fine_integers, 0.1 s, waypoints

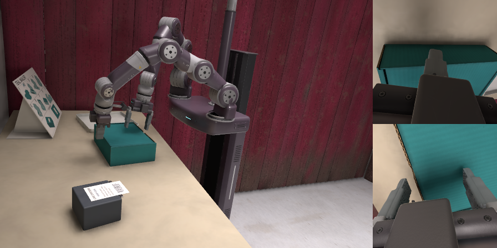R 368 -29 109, 18 0 -98, 98 -2 18, 90. L 557 44 104, 0 -28 -96, -6 -96 28, 0. Base. Camera 859 1165 551, -51 -80 -30, -86 50 11
36766,-2917,10885,21533,21029,1985,8982,55700,4369,10413,28564,-814,172,0,0,0,0

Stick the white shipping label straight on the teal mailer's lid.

37233,-4813,13818,21420,21088,1968,7395,55341,6086,13935,28683,-2395,701,0,-33,-81,-1
